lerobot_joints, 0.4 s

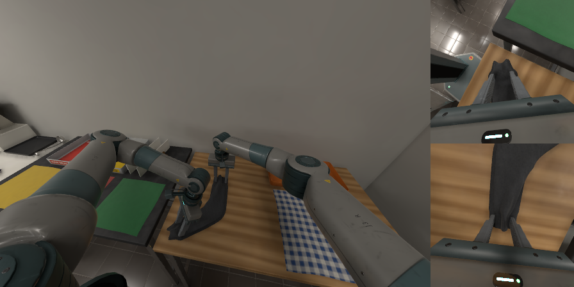R joints 79 -13 -96 51 -96 80 -124, 645 179 843, 0 0 -100, -17 99 0, 44. L joints 78 45 -106 131 -98 93 -136, 353 263 842, -27 26 -93, 71 70 0, 44. Torso joints 731. Base. Camera 139 33 1472, 76 27 -59, 34 -94 0
{"right_j1.pos": 79.1, "right_j2.pos": -13.0, "right_j3.pos": -96.4, "right_j4.pos": 51.4, "right_j5.pos": -96.4, "right_j6.pos": 80.0, "right_j7.pos": -124.4, "right_grip.pos": 34, "left_j1.pos": 78.2, "left_j2.pos": 44.7, "left_j3.pos": -106.5, "left_j4.pos": 131.1, "left_j5.pos": -97.9, "left_j6.pos": 93.3, "left_j7.pos": -136.3, "left_grip.pos": 34, "t1.pos": 730.9, "forward.pos": 0.0, "left.pos": 0.0, "turn_left.pos": 0.0}

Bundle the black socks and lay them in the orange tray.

{"right_j1.pos": 83.1, "right_j2.pos": -8.3, "right_j3.pos": -94.1, "right_j4.pos": 66.3, "right_j5.pos": -95.4, "right_j6.pos": 83.9, "right_j7.pos": -90.9, "right_grip.pos": 50, "left_j1.pos": 82.4, "left_j2.pos": 49.6, "left_j3.pos": -102.2, "left_j4.pos": 131.8, "left_j5.pos": -91.8, "left_j6.pos": 93.3, "left_j7.pos": -133.1, "left_grip.pos": 37, "t1.pos": 731.0, "forward.pos": 0.0, "left.pos": 0.1, "turn_left.pos": 0.0}
